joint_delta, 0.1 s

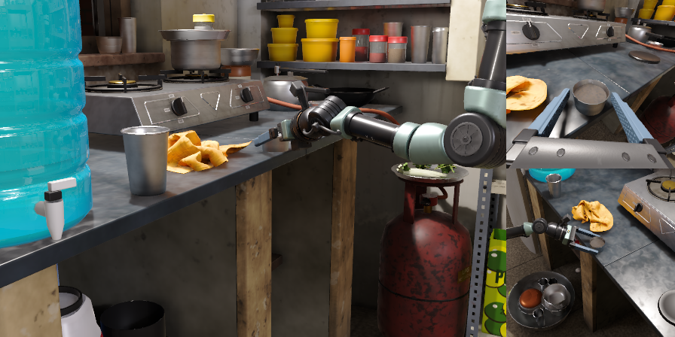R joints -90 12 110 102 138 32 32, 549 -197 883, 74 -58 -34, -62 -78 0, 80. Torso joints 633. Camera -18 953 1107, 47 -86 -22, -88 -48 0

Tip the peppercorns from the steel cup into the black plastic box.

R528472458482497509531500
